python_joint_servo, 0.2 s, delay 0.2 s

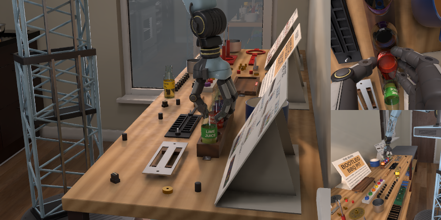R joints -14 70 -1 82 8 25 -27, 790 178 86, 4 5 -100, 83 55 7, 43, tips 0 -31 176, 30 19 176, 0 36 180, -30 19 175. Torso joints 862. Base. Camera 1930 -724 546, -81 51 -30, 54 84 -3
arm.servo_j([-0.236, 1.224, -0.019, 1.436, 0.143, 0.431, -0.479])
arm.gripper.move(0.043)
arm.move_thumb(0.000, -0.031, 0.176)
arm.move_index(0.030, 0.019, 0.176)
arm.move_middle(0.000, 0.036, 0.180)
arm.move_ring(-0.030, 0.019, 0.175)
torso.move(0.862)
base.move(0.000, 0.000, 0.000)

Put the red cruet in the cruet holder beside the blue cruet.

arm.servo_j([-0.236, 1.221, -0.019, 1.437, 0.143, 0.432, -0.479])
arm.gripper.move(0.057)
arm.move_thumb(0.000, -0.041, 0.176)
arm.move_index(0.030, 0.034, 0.177)
arm.move_middle(0.000, 0.043, 0.178)
arm.move_ring(-0.030, 0.034, 0.177)
